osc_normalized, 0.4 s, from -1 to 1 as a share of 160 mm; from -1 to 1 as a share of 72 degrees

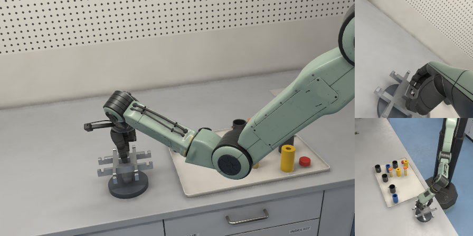R 756 68 1037, 0 -1 -100, 75 -67 0, 38, tips 18 27 149, 31 84 150, 9 84 150, -13 52 67. Base. Camera -63 707 1686, 59 -66 -46, -77 -63 -7

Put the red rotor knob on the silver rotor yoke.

[-0.224, -0.225, 0.168, 0.006, 0.001, -0.014, 0.21, 0.009, -0.013, -0.001, -0.006, 0.015, -0.001, -0.006, 0.013, -0.003, 0.000, -0.014, 0.059, 0.000, 0.000, 0.000]
